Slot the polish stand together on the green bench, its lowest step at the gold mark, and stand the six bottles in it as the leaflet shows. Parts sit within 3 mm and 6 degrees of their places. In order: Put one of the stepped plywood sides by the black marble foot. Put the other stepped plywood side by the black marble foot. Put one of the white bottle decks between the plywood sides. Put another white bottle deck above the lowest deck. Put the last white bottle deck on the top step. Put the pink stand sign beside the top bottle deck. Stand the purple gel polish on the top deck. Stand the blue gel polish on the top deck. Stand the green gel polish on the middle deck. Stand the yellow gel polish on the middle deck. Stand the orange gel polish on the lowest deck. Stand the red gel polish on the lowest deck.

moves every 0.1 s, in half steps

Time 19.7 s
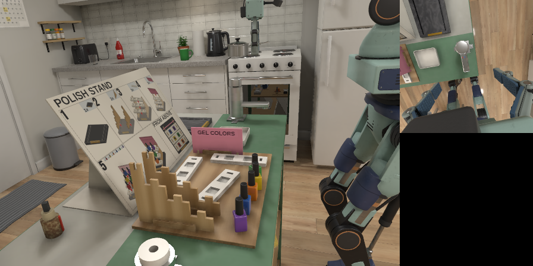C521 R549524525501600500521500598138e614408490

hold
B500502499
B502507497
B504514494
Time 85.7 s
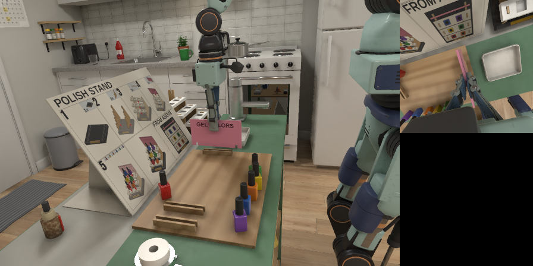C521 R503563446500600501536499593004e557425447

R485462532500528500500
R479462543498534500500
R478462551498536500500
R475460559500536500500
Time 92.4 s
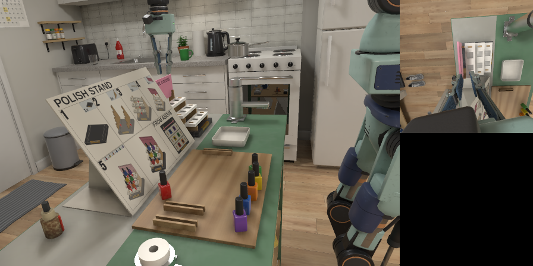C521 R463529511497600501599503490022e544451473

R528492446500464498500
R532494436500466500500
R535498426500466500500
R536504422500464498500
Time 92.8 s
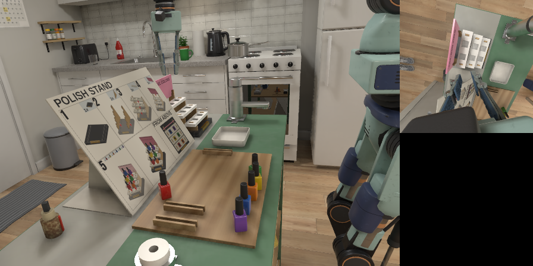C521 R470528496497600500598503520029e550436465

R535508412500464498500
R536512406500464498500
R539512403500466498500
R537514402500468498500
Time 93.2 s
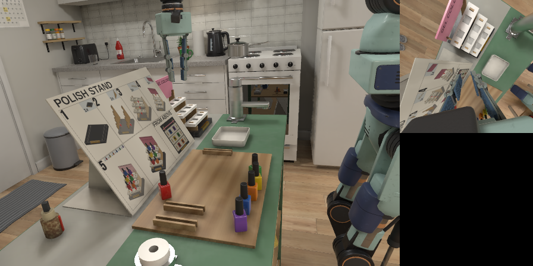C521 R479531475498600500589502546029e556426455

R535518402500470498500
R533518402500472498500
R531520401500472498500
R529520401498474498500
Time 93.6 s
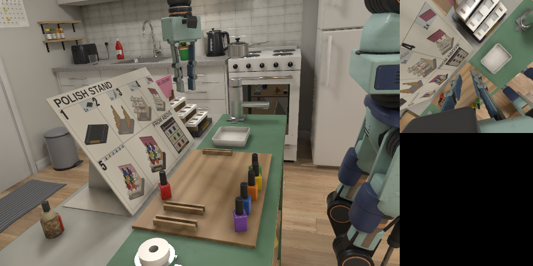C521 R486535453499600500577501564029e561420447

R531520401498474498500
R531520401500474500500
R529522399500474500500
R527522401500474498500
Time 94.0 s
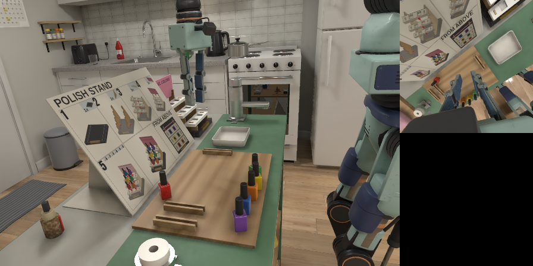C521 R492540431499600500562501578029e563419439

R527522401500474498500
R527522401500476500500
R527524399500476500500
R527526399500474500500
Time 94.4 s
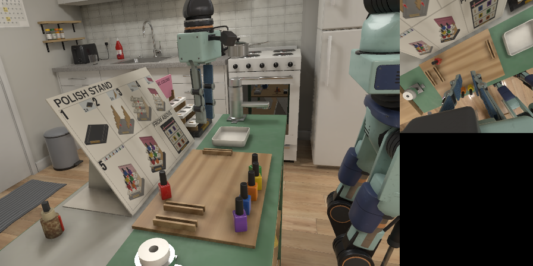C521 R497544412500600500548500587029e564420430

R525524399498474500500
R525524403498474500500
R525526403500472500500
R525528401500470500500
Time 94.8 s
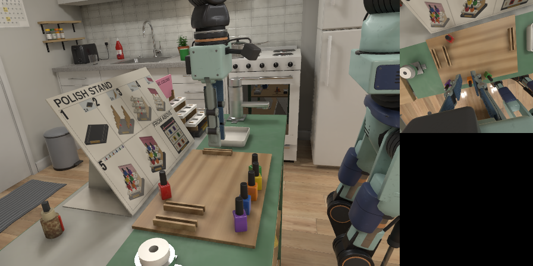C521 R503551387500600500526500596029e563424420

R525528403500470500500
R524528405500468500500
R520528416500468500500
R517528428500470500500
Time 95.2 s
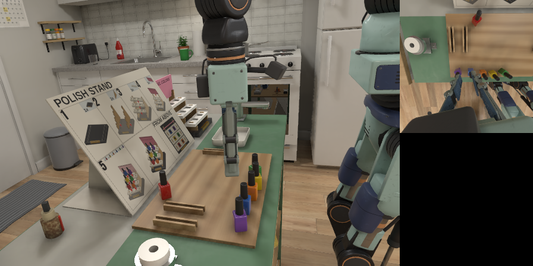C521 R508557368501600501503499600029e562431410

R512528445498476500500
R510526459498482500500
R505522479
R501518490
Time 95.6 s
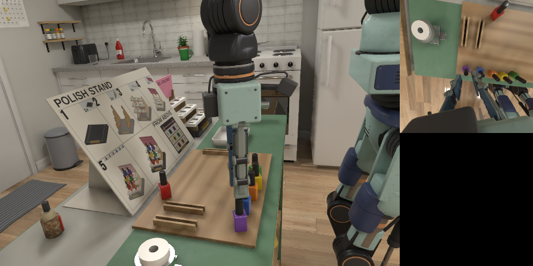C521 R510563360501600501492499600029e560437405

R500512498
hold
hold
R498514502
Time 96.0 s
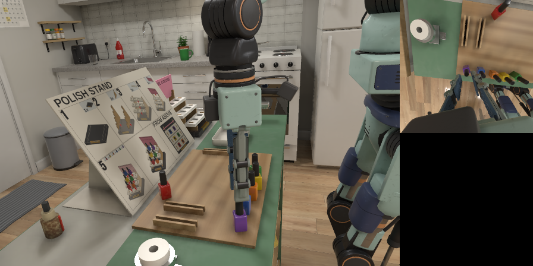C521 R510564360501600501492499600029e560438405

R498528502500500502500
R498534500
R500532498
R500526500
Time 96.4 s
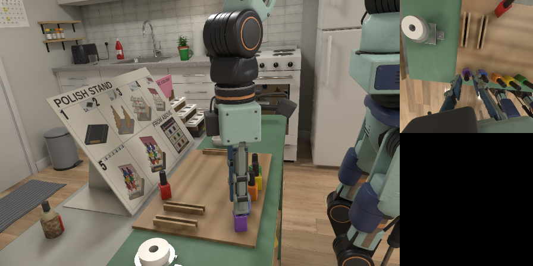C521 R509570360500600501492499600029e558442403

R500520500
R498508500
R500502500
R500500500500500500479
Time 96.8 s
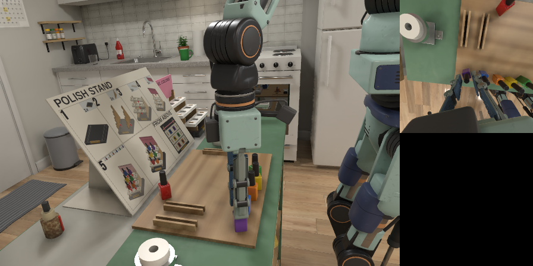C521 R509573360500600501492499600029e558443403

hold
hold
hold
hold
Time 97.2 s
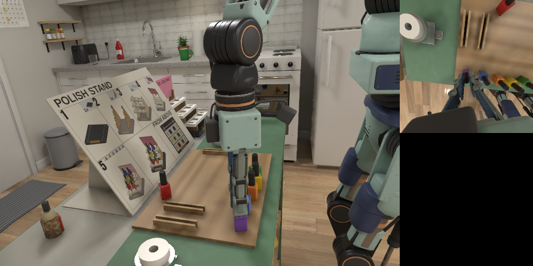C521 R509573360500600501492499600014e557443403

hold
hold
hold
R500480500
R500456502
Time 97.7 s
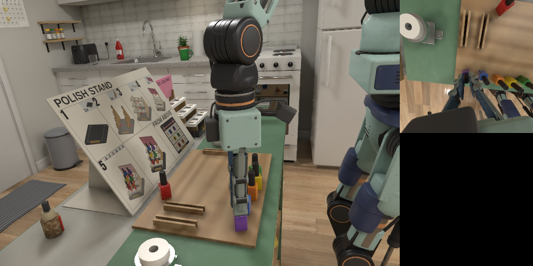C521 R509572360500600501492499600014e558442403

R499432510
R495418521500502500500
R490410537500506500500
R488412553502508498500
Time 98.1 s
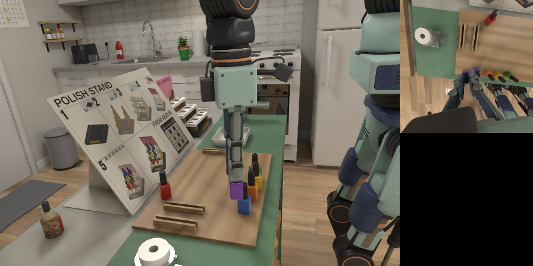C521 R508554365499600500494500600014e563431409

R482422566502508498500
R478432578500508498500
R477444586500506500500
R478452592500506500500
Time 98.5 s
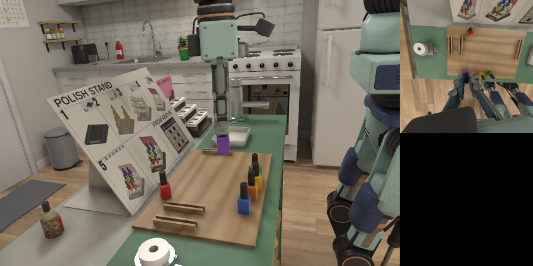C521 R504539381499600500500500600014e567421420

R476460594502506498500
R474468595502506498500
R475474597500506500500
R475478599500506500500
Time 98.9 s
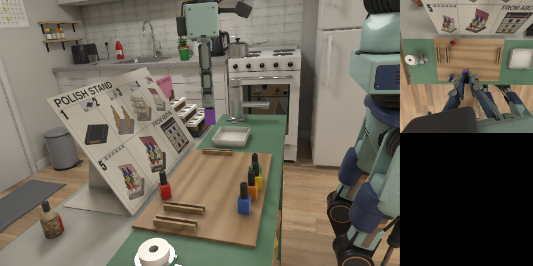C521 R499532402500600500504500600014e568416431

R475480601502506500500
R473486601502506500500
R475490601500506500500
R475492601500506500500
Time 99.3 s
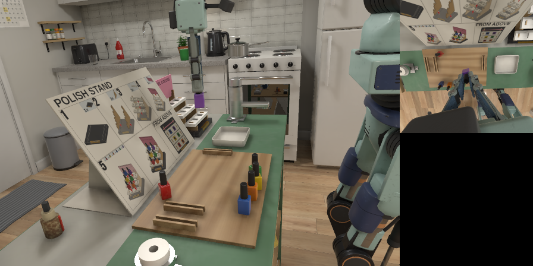C521 R493528425500600500509500600014e568415440

R473494601502506500500
R473498601502506500500
R475502601500506500500
R475502603500506500500
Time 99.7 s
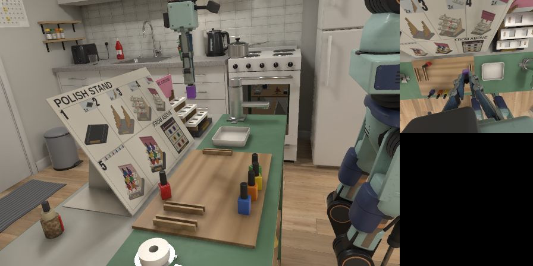C521 R488527444500600501513499599014e565417448

R473504603502506500500
R475508599502506500500
R475510601
R475510601500504502500
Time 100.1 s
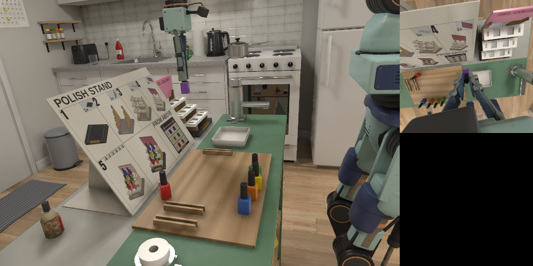C521 R482529469501600501517499599014e560422458

R475512601500506502500
R475514599502508500500
R475518599502508500500
R473520601502506502500
